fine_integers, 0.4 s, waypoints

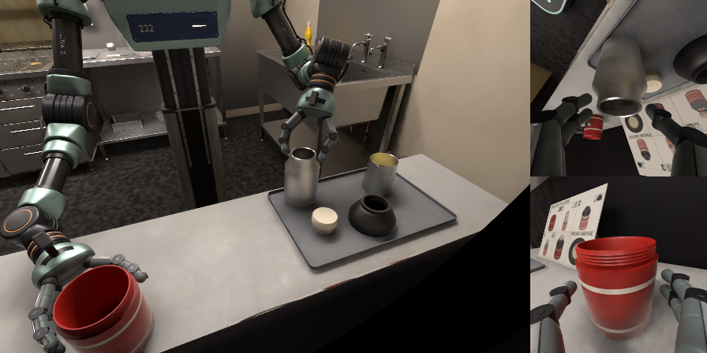R 687 -201 64, 80 59 -13, 59 -81 0, 117, tips 0 -68 145, 12 67 147, -12 67 147. L 480 235 149, 41 -42 -81, 72 69 1, 74, tips 0 46 145, 12 -44 147, -12 -44 147. Base. Camera 975 -17 462, -78 24 -58, 31 95 -1
68735,-20069,6361,-19949,-6481,-17410,11694,0,-6754,14544,1152,6650,14678,-1152,6650,14678,47963,23503,14854,9946,23360,-3190,7352,0,4619,14548,1152,-4443,14690,-1151,-4442,14691,0,0,0

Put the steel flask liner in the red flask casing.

69863,-19171,6161,-19993,-6643,-17397,11644,0,-6757,14544,1151,6608,14609,-1151,6608,14609,48092,23251,14054,9942,23444,-3215,7393,0,4658,14559,1151,-4468,14689,-1152,-4468,14689,41,54,-9
